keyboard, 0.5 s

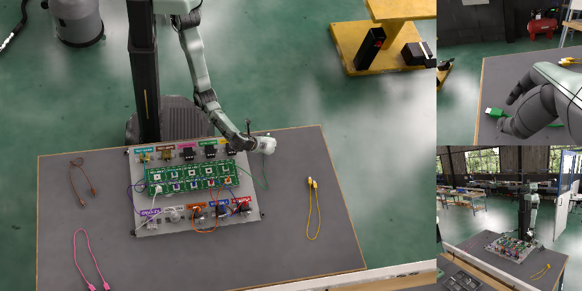R 393 1920 1100, 17 79 59, 96 1 -28, 16, tips 19 32 149, 21 80 150, 8 53 90, -14 48 79. Base. Camera 2754, 7 87 48, 100 -8 0

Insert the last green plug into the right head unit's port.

> d7 f17 w18 q1
